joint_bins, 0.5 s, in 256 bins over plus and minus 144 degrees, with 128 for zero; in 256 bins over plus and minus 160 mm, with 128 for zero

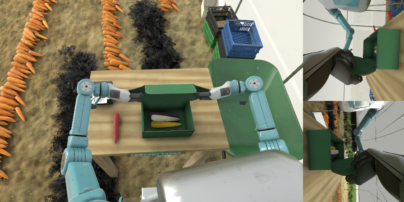R joints 42 27 -16 76 100 -83 -116, 543 -157 178, 51 56 -65, -50 81 31, 35, tips 15 23 124, 21 72 125, 4 75 125. L joints 44 26 -17 72 100 -85 -117, 548 154 178, 48 -58 -66, 52 79 -32, 42, tips 15 -18 125, 21 -75 125, 4 -75 125. Torso joints 380. Base. Camera 76 132 929, 50 -6 -86, -6 -100 4

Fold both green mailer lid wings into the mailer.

113 129 132 150 115 149 154 118 128 127 127 128 128 128 128 129 127 112 130 132 151 116 150 154 111 128 128 128 128 128 128 128 128 128 128 128 128 128
